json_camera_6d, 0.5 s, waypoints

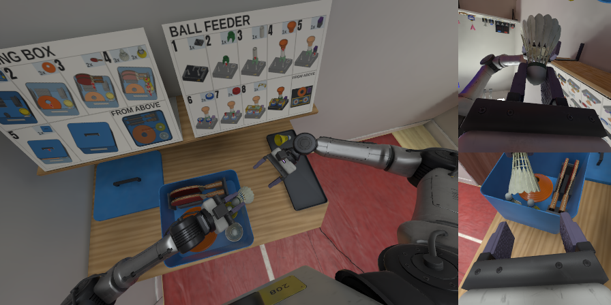R 128 83 611, -73 64 24, -60 -77 20, 74. L 24 156 539, 79 -36 50, -55 -78 30, 25. Base. Head -21 67. Camera 1654, 0 -40 -92
{"right": {"position": [0.128, 0.083, 0.611], "rotation": [-0.308, 0.000, -0.951, -0.604, -0.772, 0.196], "gripper": 0.074}, "left": {"position": [0.024, 0.156, 0.539], "rotation": [-0.281, 0.508, 0.814, -0.550, -0.781, 0.297], "gripper": 0.025}, "base": [0.000, 0.000, 0.000], "head": [-0.359, 1.162]}

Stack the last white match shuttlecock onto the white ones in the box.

{"right": {"position": [0.172, 0.061, 0.685], "rotation": [-0.011, 0.680, -0.734, -0.810, -0.436, -0.393], "gripper": 0.074}, "left": {"position": [0.026, 0.196, 0.536], "rotation": [-0.697, 0.268, 0.665, -0.194, -0.963, 0.185], "gripper": 0.022}, "base": [0.000, 0.000, 0.000], "head": [-0.359, 1.162]}
